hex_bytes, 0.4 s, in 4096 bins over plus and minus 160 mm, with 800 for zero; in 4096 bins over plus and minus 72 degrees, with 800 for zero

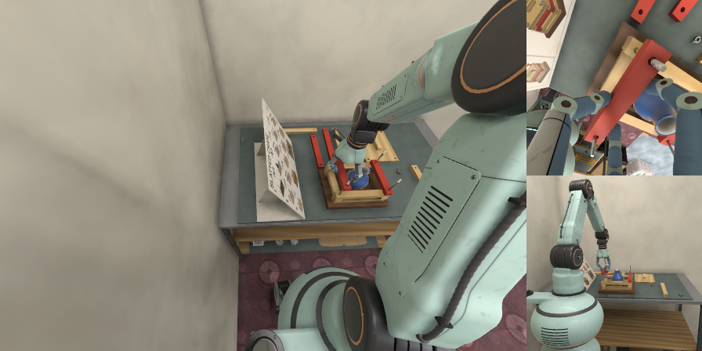R 286 574 394, 2 100 1, 100 -2 5, 56, tips 0 -13 146, 40 25 147, -41 25 147. Base. Camera 737, 0 84 54, 100 0 0

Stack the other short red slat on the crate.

7FD7F7A24800800800B64800800800800800800800800800800800800
